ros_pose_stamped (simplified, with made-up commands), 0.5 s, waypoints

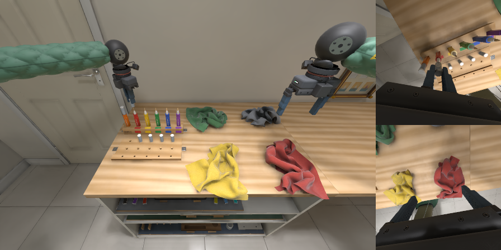R 536 -399 260, 0 0 -100, 0 -100 0, 110. L 744 255 198, 0 0 -100, -61 -80 0, 17. Base. Camera 146 -4 532, 77 -2 -64, -3 -100 0
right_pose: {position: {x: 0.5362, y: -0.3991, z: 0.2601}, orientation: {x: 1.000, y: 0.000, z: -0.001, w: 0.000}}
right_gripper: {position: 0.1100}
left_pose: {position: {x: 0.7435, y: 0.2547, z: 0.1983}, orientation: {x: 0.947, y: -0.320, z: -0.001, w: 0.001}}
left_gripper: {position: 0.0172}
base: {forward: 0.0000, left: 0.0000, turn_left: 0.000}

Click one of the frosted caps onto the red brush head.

right_pose: {position: {x: 0.5361, y: -0.3996, z: 0.2599}, orientation: {x: 1.000, y: 0.000, z: -0.001, w: 0.001}}
left_pose: {position: {x: 0.7424, y: 0.2551, z: 0.1814}, orientation: {x: 0.947, y: -0.320, z: 0.000, w: 0.001}}
left_gripper: {position: 0.0000}
base: {forward: 0.0002, left: 0.0004, turn_left: 0.000}
